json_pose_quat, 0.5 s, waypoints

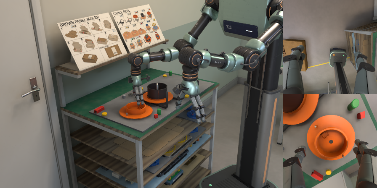R 566 -340 102, -1 1 -100, 29 96 1, 126, tips 0 -73 146, 12 72 147, -12 71 147. L 657 237 269, 0 0 -100, 0 -100 0, 126, tips 0 75 145, 12 -74 147, -12 -74 147. Base. Camera 1404 1114 853, -47 -79 -40, -85 53 -4
{"right": {"position": [0.566, -0.340, 0.102], "rotation": [0.004, -0.146, -0.989, -0.005], "gripper": 0.126, "thumb": [0.000, -0.073, 0.146], "index": [0.012, 0.072, 0.147], "middle": [-0.012, 0.071, 0.147]}, "left": {"position": [0.657, 0.237, 0.269], "rotation": [0.001, -1.000, 0.000, 0.000], "gripper": 0.126, "thumb": [0.000, 0.075, 0.145], "index": [0.012, -0.074, 0.147], "middle": [-0.012, -0.074, 0.147]}, "base": [0.000, 0.000, 0.000]}

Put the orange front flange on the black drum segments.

{"right": {"position": [0.580, -0.340, 0.094], "rotation": [-0.002, -0.169, -0.986, -0.001], "thumb": [0.000, -0.076, 0.145], "index": [0.012, 0.074, 0.146], "middle": [-0.012, 0.073, 0.147]}, "left": {"position": [0.656, 0.237, 0.269], "rotation": [0.001, -1.000, 0.000, 0.001]}}
